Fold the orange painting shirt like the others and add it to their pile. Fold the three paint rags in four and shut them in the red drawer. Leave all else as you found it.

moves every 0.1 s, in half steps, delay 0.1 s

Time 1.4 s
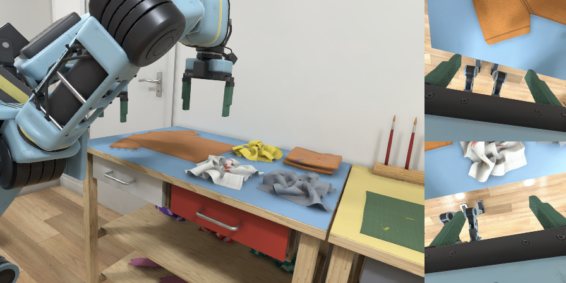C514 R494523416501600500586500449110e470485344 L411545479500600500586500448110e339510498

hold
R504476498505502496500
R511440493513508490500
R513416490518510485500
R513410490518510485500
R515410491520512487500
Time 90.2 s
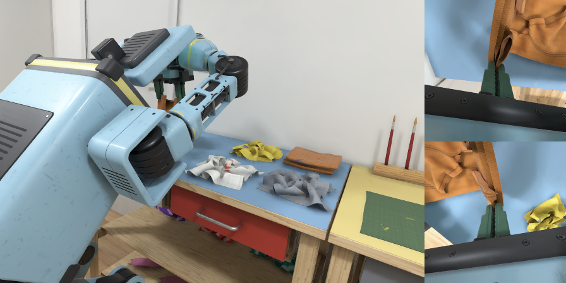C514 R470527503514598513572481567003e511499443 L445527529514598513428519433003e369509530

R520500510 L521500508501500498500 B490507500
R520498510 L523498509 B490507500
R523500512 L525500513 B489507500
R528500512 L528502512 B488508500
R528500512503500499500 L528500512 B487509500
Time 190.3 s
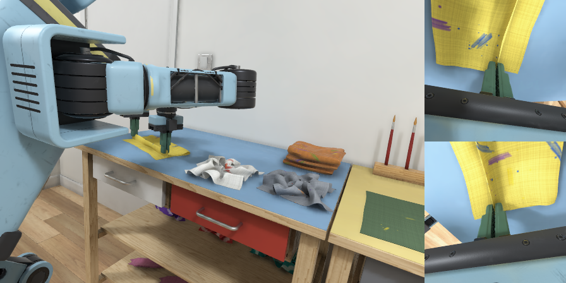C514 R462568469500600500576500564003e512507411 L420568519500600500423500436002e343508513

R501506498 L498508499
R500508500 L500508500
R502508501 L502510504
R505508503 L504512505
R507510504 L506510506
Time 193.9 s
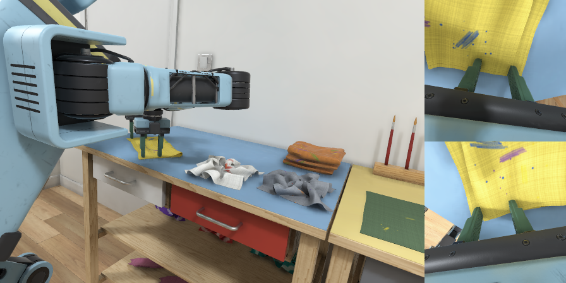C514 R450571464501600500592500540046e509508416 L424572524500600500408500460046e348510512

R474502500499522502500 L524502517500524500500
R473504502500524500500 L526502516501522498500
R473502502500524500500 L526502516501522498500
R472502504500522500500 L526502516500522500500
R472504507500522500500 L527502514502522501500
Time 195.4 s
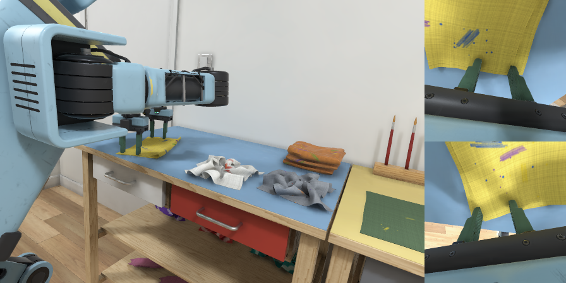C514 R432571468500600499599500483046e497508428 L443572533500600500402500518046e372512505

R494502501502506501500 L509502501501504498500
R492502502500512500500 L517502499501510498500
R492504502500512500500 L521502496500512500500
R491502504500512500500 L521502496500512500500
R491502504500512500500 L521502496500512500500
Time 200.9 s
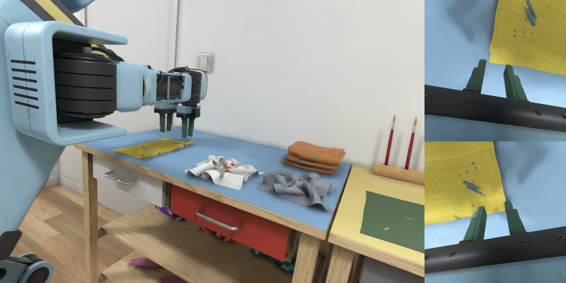C514 R478563517500600500551500586032e478509441 L451563533500600500449500414032e382508499

R507520488500500500504 L503522480500500500504e493506507
R507520488e523504489 L503524480e494504506
R506520490 L502522485
R503518495 L501518494
R500520500 L501518498
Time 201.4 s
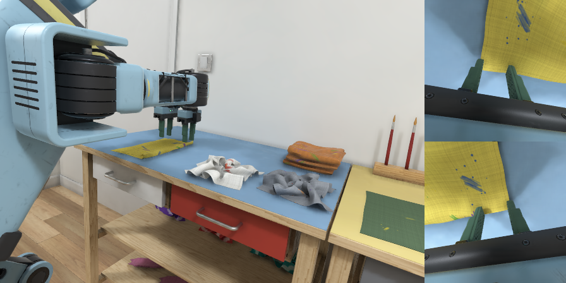C514 R479568515500600500551500586040e483510438 L452569529500600500449500414040e380510500

R499520502 L500520500
R500518500 L500516500
hold
hold
hold
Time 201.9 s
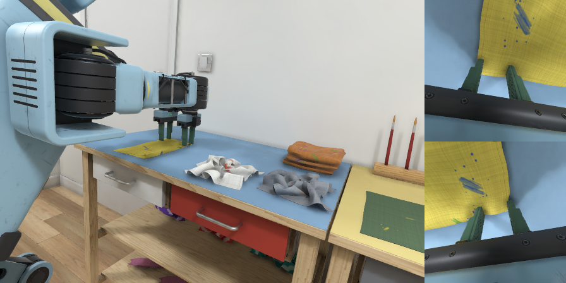C514 R479571515500600500551500586040e483513438 L452572528500600500449500414040e380512500

R499504497500500500492 L498506499500500500492
R498504496500500500490 L499506497500500500490
R498504496 L498506496
R498504496499500502490 L498506496499500502490
R498504496497500501490 L496506495
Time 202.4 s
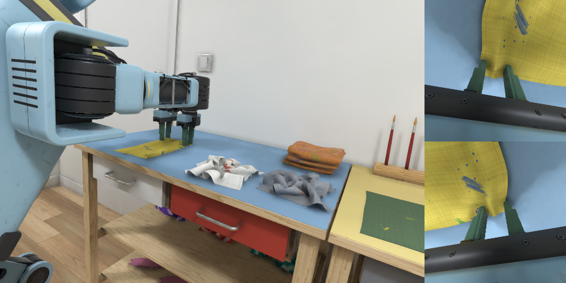C514 R479571514500600501551499586023e484513437 L451572528501600500449500414023e379512501

R499504494498500499497 L496506495500500500497
R497504493 L496506495
R499504494500500500494 L496506495499500502494
R498504496
R498506496499500502494 L498506496501500503494
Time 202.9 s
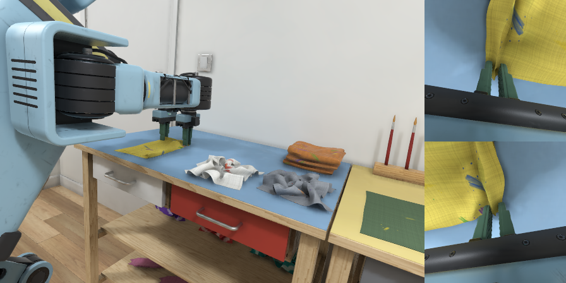C514 R478571513501600501551499586012e486512436 L451572527501600500449500414012e378512501

R497506493499500502494 L494506494502500501494
R497506493 L494506494500500500500
R499506494498500499500 L495506497
hold
R501506498
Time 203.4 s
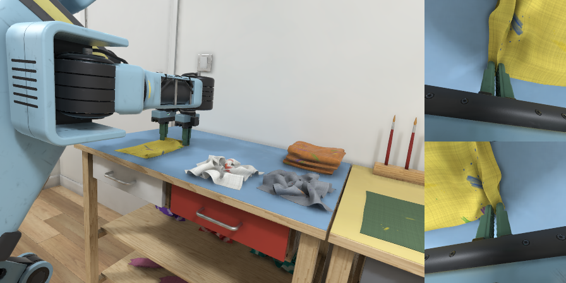C514 R477571512500600501551499586006e487512435 L450572525501600500449501414004e376512502

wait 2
R499496497 L497496498
R499486494 L495484497
R499476494500500500490 L497476498
R497472493 L496472495
R495468490501500498500 L495468490503500499500
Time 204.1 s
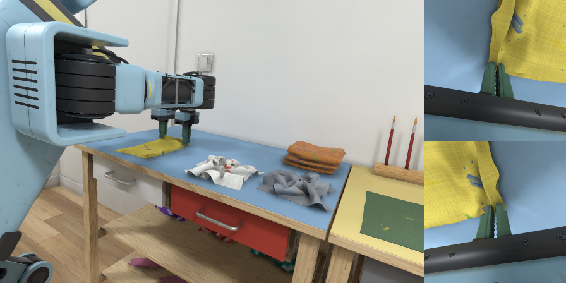C514 R477568511500600500551500586003e488511435 L450569525501600500449500414004e375510503

R492462486504500498500 L491462488506500499500
R492456483507500497500e524468480 L489456484507500497500e475468513
R490456482507500497500 L490456482505500496500e475468510
R486458477506500494500 L486458477508500495500e469470512
R481462470508500495500 L481462470508500495500
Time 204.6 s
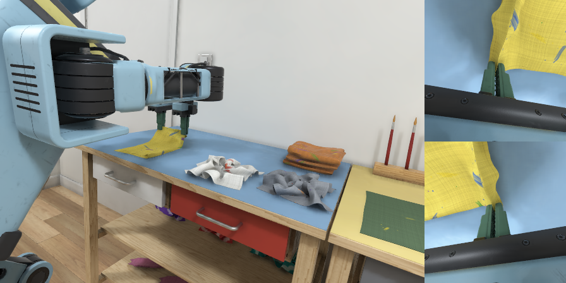C514 R475558507503600505551495586003e494504431 L448558521503600505449505414004e370503505

R480460467510500495500 L479462469508500495500
R482464465509500494500 L480464467510500495500
R478470463509500494500 L478470463510500495500
R476480459510500495500 L476478459510500495500
R475482456511500493500 L475482456510500495500
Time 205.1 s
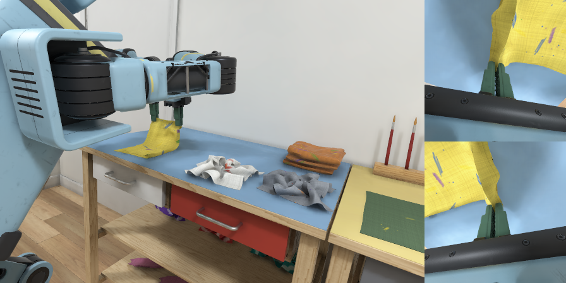C514 R469548498509599513550484585003e501498423 L442548512508599514450516415004e360497508

R476484459510500495500 L476482459510500495500e472480504
R485490474507500497500e509486485 L485490474507500497500e483482501
L494498491501500498500
hold
hold
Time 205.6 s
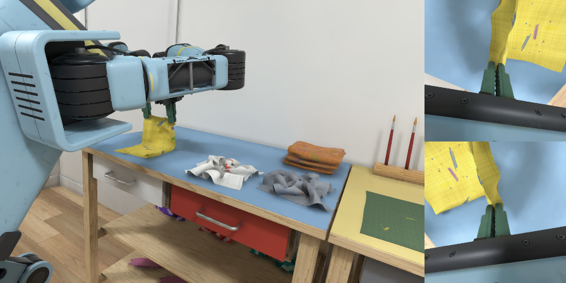C514 R465544490513597521549475583003e505495418 L437545504513597521451525416004e355493509

hold
hold
R492508483505500496500 L492508483506500499500
R483516466509500494500 L482516465510500495500
R479518459511500493500 L477518458511500493500
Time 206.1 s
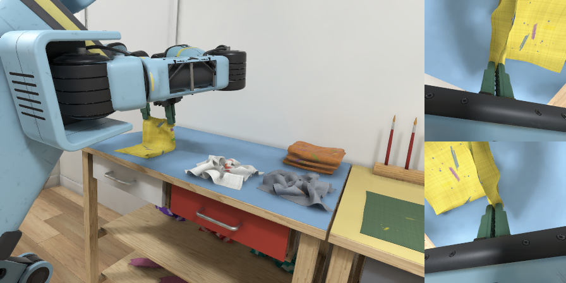C514 R463546488514596523549473583003e506495418 L436546502513596523451527417004e354493509

R479518461511500493500 L477518458511500493500
R482520468510500495500 L480522464510500495500
R488522474508500495500 L485524472508500495500
R489524477508500495500 L486524473508500495500
R487522475508500495500 L485524474508500495500e503502499
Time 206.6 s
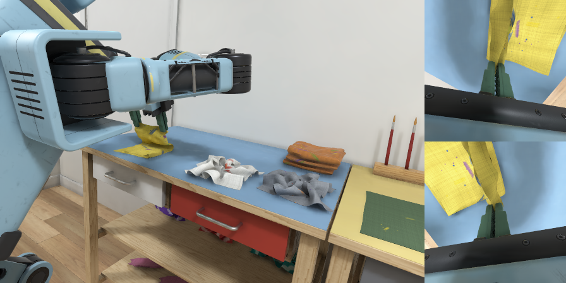C514 R459551479519593532547462580003e509497414 L431552492520593532453538420004e352494510

R487522475508500495500e501502498 L485526474508500495500
R489522477508500495500 L486524473508500495500
R489522479508500495500 L487524475507500497500
R491526480505500496500 L488526478506500499500
R491524480504500498500 L488528481506500499500
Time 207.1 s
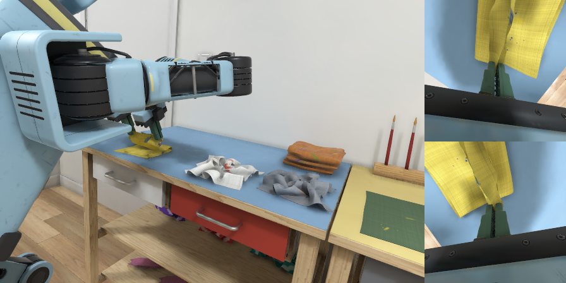C514 R455558472523589539545455577003e509499414 L427559485523589539455545423004e353496510

R491524480505500496500 L488526481506500499500
R493524481505500496500 L489526479507500497500
R492522483505500496500 L490524482
R495514490 L493514489501500498500
hold
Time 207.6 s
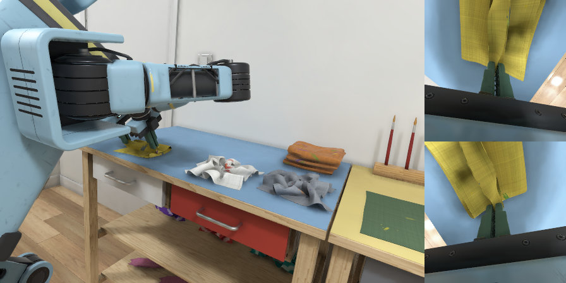C514 R453564467526587543544450575003e509503415 L424565480525587543456550425004e357500510

hold
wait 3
R503500499
hold
hold
hold
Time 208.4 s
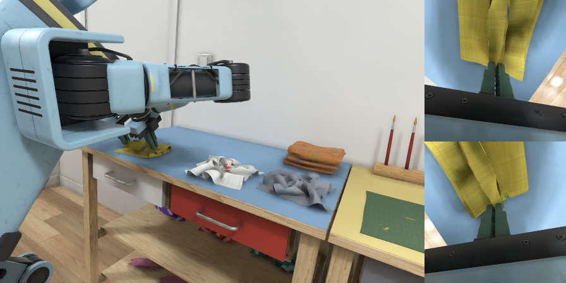C514 R453564467526587543544450575003e509504415 L424565479526587543456550425004e357501510

hold
hold
hold
R500500500
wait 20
R499500497500500500510 L498502499502500501505
R497502493502500501512 L496504495502500501512
R495502492 L495502492
R495502492500500500506 L496502491500500500505
R495504492 L496502491
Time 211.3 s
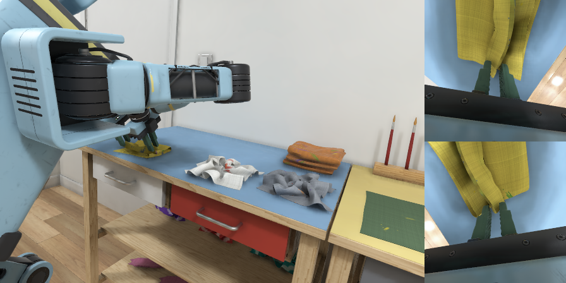C514 R453564466525587543544450574015e509504415 L424566479525587543456550426016e358501510

R495504492500500500504 L495502492500500500505
R495504492 L495504492
R494502491 L496504491
R492502486 L492502486
R488502481 L488502481
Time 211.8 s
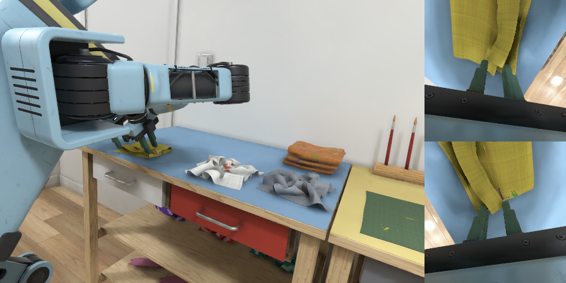C514 R451565464526587543544450575025e509505416 L422567476525587543456550426026e359501509

R488502478 L487502480
R488502478 L487502480e508496498
R488502481 L488502478
R488500481 L489500479
R489500479 L488500481
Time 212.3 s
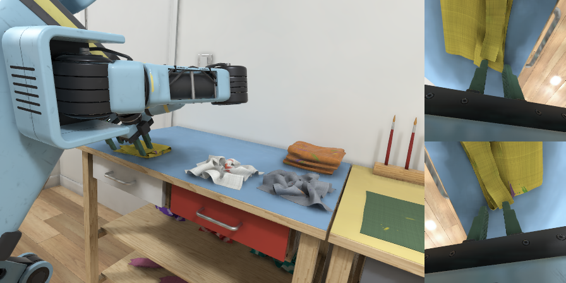C514 R448566459526586543544450574025e508505417 L419567471526587543456550426026e361501508

R488496481 L490496482
R492480486e492480505 L492480486
R495462490 L495462490
R494454491 L494454491
R495458492 L495458492
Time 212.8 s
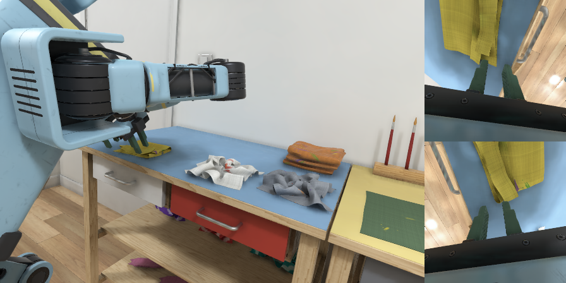C514 R445561454526586543544450574025e506502418 L417563466525587543456550426026e363499507

R498476496 L498474496
R500492500
hold
hold
hold
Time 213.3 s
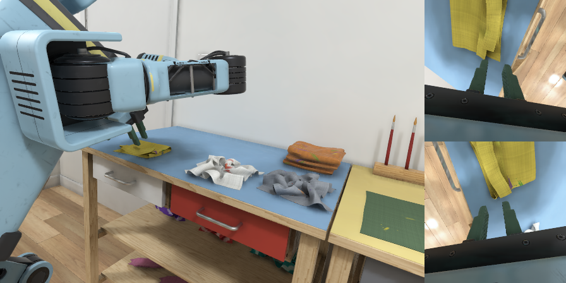C514 R445555453525587543544450574025e506498418 L416557465525587543456550425026e363496507

hold
L500502500
Le500494500
R500502500
Re498492499 Le498492499
Re498490499 L500502500e501490498
Re496490500 Le501486498
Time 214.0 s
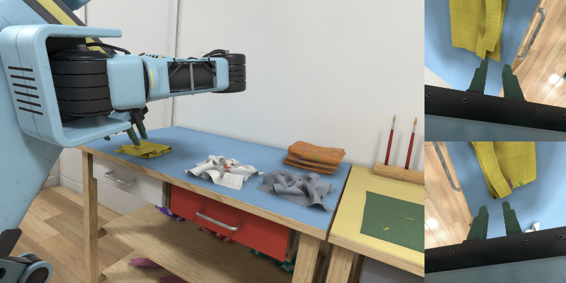C514 R445556453526587543544450574025e506498418 L416557465525587543456550426026e363495507

Re498490499 Le499488497
Re497486498 L500502500e499488497
R500502500e497484498 Le499486497
Re497484498 Le500484496
Re497482498 Le500482496
